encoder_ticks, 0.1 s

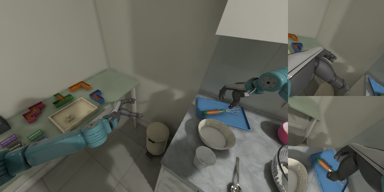R joints 75 48 -67 80 66 -61 12, 608 -304 163, 1 -5 -100, 95 31 -1, 51, tips 15 14 125, 21 80 125, 4 79 125. L joints 24 49 -51 126 -16 -48 144, 488 130 152, 54 -77 -35, -82 -57 0, 90, tips 15 6 125, 21 -100 126, 4 -99 126. Torso joints 403. Base. Head 12 41. Camera 122 17 558, 74 15 -66, 20 -98 0
2902,2600,1285,2963,2802,1353,2183,51,15,14,125,21,80,125,4,79,125,2320,2605,1470,3483,1860,1505,3684,90,15,6,125,21,-100,126,4,-99,126,403,0,0,2048,2179,2514

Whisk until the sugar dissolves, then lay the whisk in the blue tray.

done
